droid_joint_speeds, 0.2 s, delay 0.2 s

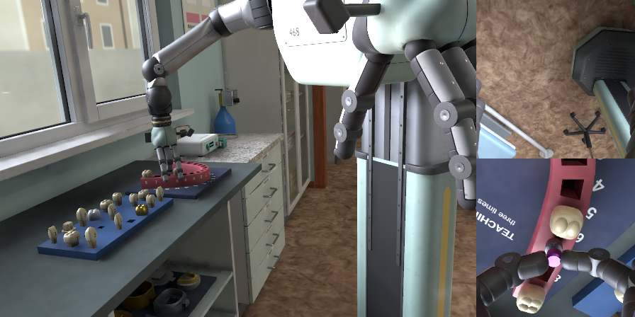R joints 78 98 -107 108 -61 -7 12, 298 -555 67, 0 0 -100, 7 100 1, 8, tips 0 -15 128, 23 78 145, 0 11 130, -23 79 145. L joints 2 129 -9 130 -58 25 -136, 353 433 312, 0 0 -100, 0 -100 0, 126, tips 0 76 145, 23 -74 147, 0 -74 147, -23 -74 147. Torso joints 784. Base. Camera 613 668 403, -41 -88 -24, -90 43 -7

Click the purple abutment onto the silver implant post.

[-0.04, -0.04, -0.03, -0.04, 0.07, 0.00, -0.01, 1.00, 0.000, 0.000, 0.000, 0.000, 0.000, 0.000, 0.000, 0.000, 0.000, 0.000, 0.000, 0.000, -0.01, 0.00, 0.01, 0.00, 0.00, 0.00, 0.00, 0.00, 0.000, 0.000, 0.000, 0.000, 0.000, 0.000, 0.000, 0.000, 0.000, 0.000, 0.000, 0.000, 0.000, 0.000, 0.000, 0.00]
